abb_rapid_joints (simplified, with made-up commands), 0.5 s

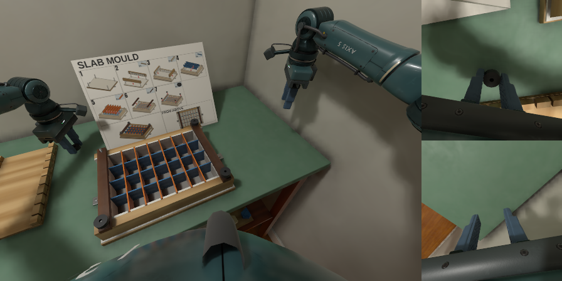R joints 90 26 -79 56 -96 99 128, 605 -213 163, 0 0 -100, 99 -13 0, 40. L joints 85 66 -98 75 91 -78 103, 487 478 38, 0 0 -100, -100 -8 0, 26. Torso joints 410. Base. Head 3 46. Camera 111 4 479, 69 3 -72, 5 -100 0
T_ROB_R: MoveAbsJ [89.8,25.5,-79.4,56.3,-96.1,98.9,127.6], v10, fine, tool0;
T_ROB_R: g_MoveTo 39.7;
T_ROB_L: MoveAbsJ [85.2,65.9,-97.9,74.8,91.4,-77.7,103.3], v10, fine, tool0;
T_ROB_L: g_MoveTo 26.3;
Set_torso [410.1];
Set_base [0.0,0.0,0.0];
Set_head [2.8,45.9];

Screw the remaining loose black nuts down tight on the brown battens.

T_ROB_R: MoveAbsJ [88.9,28.6,-79.8,67.9,-94.6,98.5,93.9], v100, fine, tool0;
T_ROB_L: MoveAbsJ [96.2,68.9,-97.3,91.8,92.7,-88.2,131.3], v300, fine, tool0;
T_ROB_L: g_MoveTo 0.0;
Set_head [2.9,45.9];
